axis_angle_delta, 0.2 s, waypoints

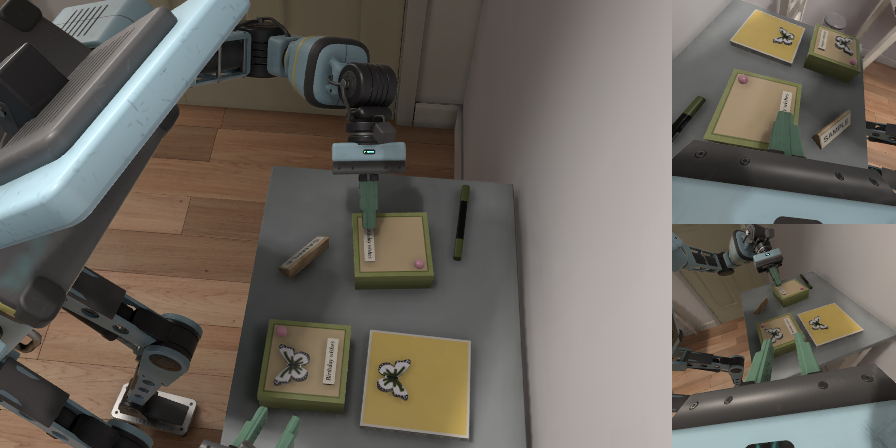R 478 -156 166, 4 91 -42, 100 -1 7, 30. L 480 232 65, 25 -72 -64, -94 -33 0, 0. Base. Camera 645 -454 1027, -18 56 -81, 95 31 0

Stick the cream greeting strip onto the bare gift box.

left position: 0.0 -0.1 -0.5; rotation: 0.45 0.39 0.80 0.2; gripper: 0.0
base: 0.0 0.0 0.0
